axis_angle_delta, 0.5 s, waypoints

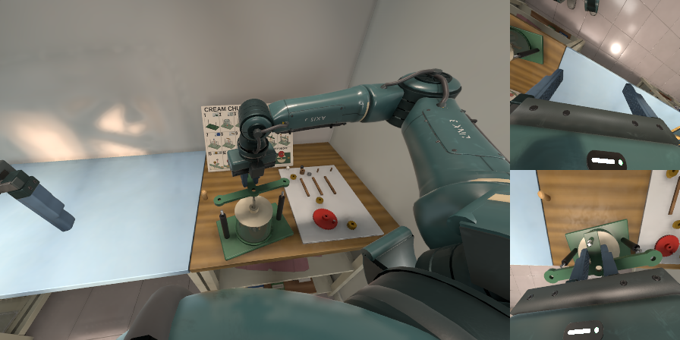R 431 -167 1064, 21 -2 -98, -7 -100 1, 23. L 338 214 1201, 0 0 -100, 0 100 0, 110. Base. Camera 106 -35 1411, 69 -31 -66, -42 -91 0

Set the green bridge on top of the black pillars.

right position: 0.0 0.1 -1.2; rotation: 0.25 0.06 0.97 0.5; gripper: 0.0
left position: 0.0 0.0 0.0
base: 0.0 0.0 0.0
